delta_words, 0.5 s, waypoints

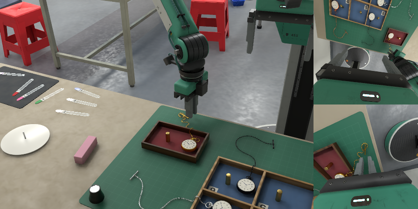R 74 619 854, 0 100 0, 60 0 80, 14. L 249 349 696, 0 100 0, -92 0 39, 110. Camera 650, -3 57 82, 100 5 0

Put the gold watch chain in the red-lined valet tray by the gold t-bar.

R left 1 down 21 away 1 ccw 1 L right 0 tipaway 0
